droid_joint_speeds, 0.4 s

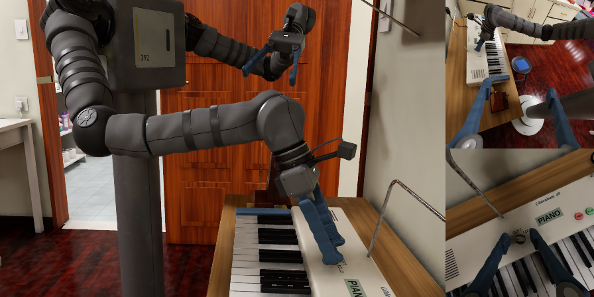R joints 43 27 -36 75 63 -89 -141, 706 -262 97, 43 7 -90, 17 -98 0, 47. L joints 54 50 -40 120 -100 92 -49, 425 87 378, -7 -76 -65, -99 -5 16, 124. Camera 840 -876 418, -49 84 -23, 86 50 0

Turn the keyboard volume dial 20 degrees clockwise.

[0.02, -0.02, -0.01, -0.06, -0.02, 0.05, -0.04, 0.62, 0.00, 0.00, 0.00, 0.00, 0.00, 0.00, 0.00, 0.00]
